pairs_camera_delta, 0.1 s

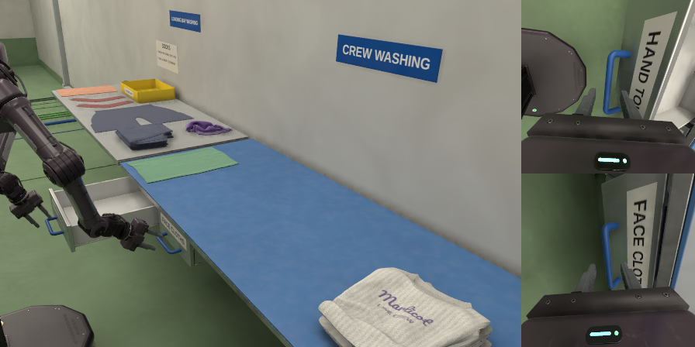R -400 260 1690, 66 38 65, 51 -86 -2, 45. L -880 189 1792, 36 71 60, 75 -61 27, 45. Base. Camera 1629, 2 -92 -39

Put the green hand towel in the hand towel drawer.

R: position x=-8 y=-4 z=-7 rotation rx=+0.1 ry=+0.0 rz=+0.0 | L: position x=-3 y=-8 z=-6 rotation rx=+0.1 ry=+0.1 rz=-0.3 | base forward=+0 left=+0 turn_left=+0.0
